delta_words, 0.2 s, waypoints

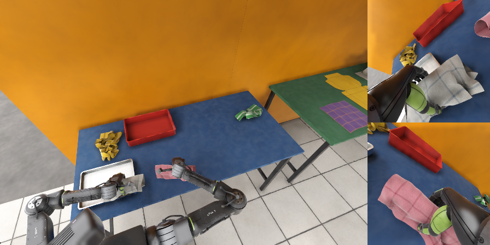R -64 1015 514, -1 100 0, -9 -1 100, 47, tips 18 8 124, 21 74 125, 4 66 127, -12 67 121, -28 68 109. L -380 1031 422, 0 100 0, 23 0 -97, 80, tips 16 3 124, 21 -93 125, 3 -92 125, -13 -90 121, -28 -89 109. Base. Camera 1909, -1 74 67, 100 2 0

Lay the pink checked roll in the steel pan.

R left 1 up 1 tipaway 0 close 15t499526497i500489498m500488495r500499500l500500500 L up 1 tipaway 0 close 15t499475501i500512501m500509499r500504500l500500500 B500504499
